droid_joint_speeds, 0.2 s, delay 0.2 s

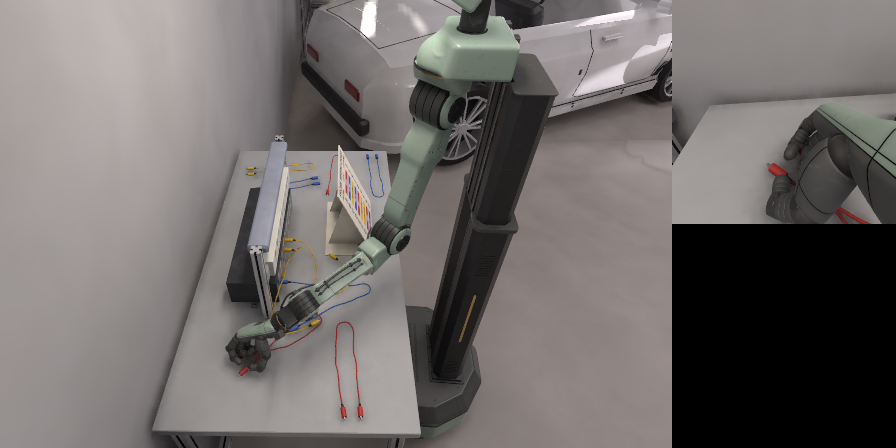R joints -47 13 75 -29 -47 90, 568 442 835, 19 54 -82, 95 -33 0, 12, tips 22 34 129, 24 79 130, 7 52 89, -13 49 80. Torso joints 730. Base. Camera 241 1040 1977, 7 -73 -68, -100 -9 -1

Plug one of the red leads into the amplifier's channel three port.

[-0.01, 0.04, -0.10, -0.03, 0.03, 0.04, 0.91, 0.000, 0.011, -0.001, 0.000, -0.006, 0.000, 0.000, 0.000, 0.000, 0.000, 0.000, 0.000, -0.001, 0.000, 0.000, 0.00]
